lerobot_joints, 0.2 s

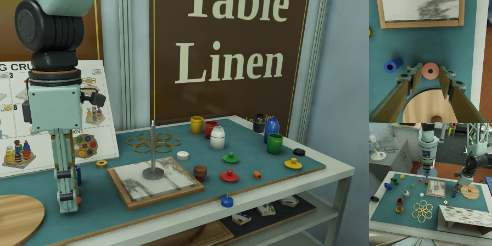R joints -29 47 94 0 38 -51, 756 409 36, 0 0 -100, -99 17 0, 43. Torso joints 161. Camera 174 451 381, 83 -45 -32, -47 -88 3
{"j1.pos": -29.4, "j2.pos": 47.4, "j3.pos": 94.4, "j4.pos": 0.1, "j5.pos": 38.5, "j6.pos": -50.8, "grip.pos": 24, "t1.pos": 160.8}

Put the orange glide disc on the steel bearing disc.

{"j1.pos": -29.0, "j2.pos": 45.0, "j3.pos": 94.2, "j4.pos": 0.1, "j5.pos": 41.0, "j6.pos": -51.2, "grip.pos": 23, "t1.pos": 160.9}
